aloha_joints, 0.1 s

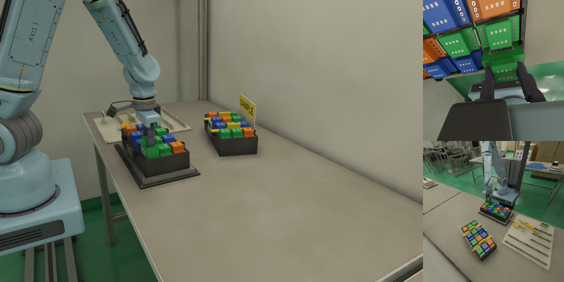R joints 31 20 42 135 -35 37 23, 396 32 118, 1 0 -100, 1 -100 0, 35. Torso joints 530. Base. Camera 167 -788 441, 45 81 -38, 88 -48 1
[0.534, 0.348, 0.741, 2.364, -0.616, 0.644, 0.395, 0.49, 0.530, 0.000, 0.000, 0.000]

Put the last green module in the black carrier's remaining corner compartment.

[0.464, 0.395, 0.667, 2.386, -0.678, 0.569, 0.492, 0.38, 0.530, 0.000, 0.000, 0.000]
